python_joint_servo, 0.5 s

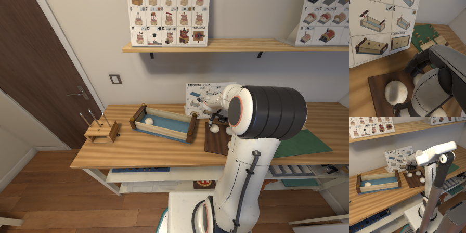R joints 5 16 114 -65 44 82, 623 -152 972, 1 -2 -100, 52 -85 2, 86, tips 21 13 177, 34 120 178, 8 120 178, -14 57 93, -30 56 84. Torso joints 544. Base. Head 0 44. Camera 24 156 1615, 72 0 -70, 0 -100 0
arm.servo_j([0.094, 0.276, 1.992, -1.142, 0.769, 1.432])
arm.gripper.move(0.086)
arm.move_thumb(0.021, 0.013, 0.177)
arm.move_index(0.034, 0.120, 0.178)
arm.move_middle(0.008, 0.120, 0.178)
arm.move_ring(-0.014, 0.057, 0.093)
arm.move_little(-0.030, 0.056, 0.084)
torso.move(0.544)
base.move(0.000, 0.000, 0.000)
head.move(0.001, 0.767)

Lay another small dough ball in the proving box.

arm.servo_j([0.098, 0.360, 2.018, -1.236, 0.692, 1.600])
